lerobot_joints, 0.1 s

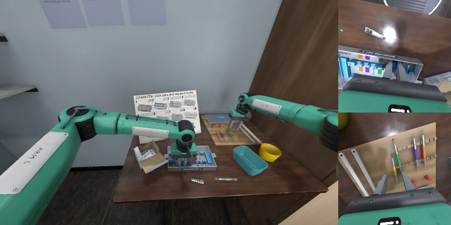R joints 101 45 -113 56 -69 80 13, 734 -464 826, 1 10 -99, 10 99 10, 42. L joints 95 7 -101 98 94 -79 89, 495 -83 797, 0 0 -100, 1 100 0, 14. Torso joints 481. Base. Camera 146 -6 1297, 86 -3 -50, -4 -100 0
{"right_j1.pos": 100.7, "right_j2.pos": 44.9, "right_j3.pos": -113.3, "right_j4.pos": 56.4, "right_j5.pos": -69.4, "right_j6.pos": 79.7, "right_j7.pos": 13.5, "right_grip.pos": 38, "left_j1.pos": 95.2, "left_j2.pos": 7.5, "left_j3.pos": -100.7, "left_j4.pos": 97.8, "left_j5.pos": 93.7, "left_j6.pos": -79.3, "left_j7.pos": 88.8, "left_grip.pos": 13, "t1.pos": 481.2, "forward.pos": 0.0, "left.pos": 0.0, "turn_left.pos": 0.0}

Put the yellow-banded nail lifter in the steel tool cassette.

{"right_j1.pos": 98.9, "right_j2.pos": 43.7, "right_j3.pos": -113.0, "right_j4.pos": 53.9, "right_j5.pos": -69.1, "right_j6.pos": 78.9, "right_j7.pos": 12.3, "right_grip.pos": 16, "left_j1.pos": 95.2, "left_j2.pos": 7.4, "left_j3.pos": -100.7, "left_j4.pos": 97.8, "left_j5.pos": 93.7, "left_j6.pos": -79.3, "left_j7.pos": 88.8, "left_grip.pos": 13, "t1.pos": 481.2, "forward.pos": 0.0, "left.pos": 0.0, "turn_left.pos": 0.0}
